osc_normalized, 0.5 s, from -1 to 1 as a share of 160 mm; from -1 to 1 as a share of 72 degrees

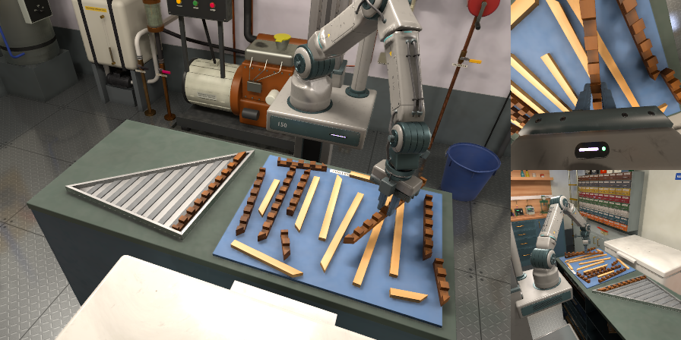R 500 318 85, -1 -2 -100, 48 88 -2, 18. Base. Camera 1286 243 791, -73 -27 -63, -35 94 0

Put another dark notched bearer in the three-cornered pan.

[0.025, -0.605, 0.000, -0.011, 0.007, -0.393, 1.00, 0.000, 0.000, 0.000]
